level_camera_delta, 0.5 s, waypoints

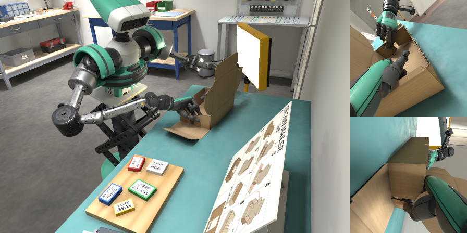R 70 571 895, 73 57 -38, 51 -7 86, 0, tips 14 40 123, 23 50 125, 7 52 124, -10 43 56, -22 41 51. L 165 611 1078, -10 99 -13, 58 16 80, 0, tips 57 -103 75, 19 -31 84, 6 -33 89, -9 -30 79, -23 -32 79. Base. Camera 616, -3 53 85, 100 5 0

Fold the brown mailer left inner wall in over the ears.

R502506497500501502501t509541474i493478488m497481489r500500500l501499501 L500520497495499503500t500500501i500500500m500500500r500496512l501500500 B500500500
